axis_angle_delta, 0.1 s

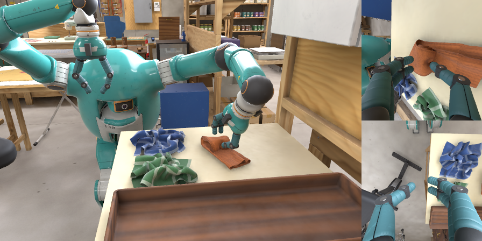R 438 -36 1011, 0 0 -100, 0 100 0, 24, tips 0 -22 145, 12 20 146, -12 20 146. L 529 333 855, -58 -14 -80, 78 19 -60, 33, tips 0 25 146, 12 -24 146, -12 -24 146. Base. Camera 1220 83 1219, -91 16 -39, 18 98 -1

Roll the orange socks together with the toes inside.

right position: 0.0 0.0 0.0; gripper: 2.5; thumb: 0.0 0.0 0.0; index: 0.0 0.0 0.0; middle: 0.0 0.0 0.0
left position: 0.2 0.1 1.8; rotation: 0.16 -0.77 -0.61 12.2; gripper: 3.3; thumb: 0.0 0.0 0.0; index: 0.0 -0.1 0.0; middle: 0.0 0.0 0.0
base: 0.0 0.0 0.0
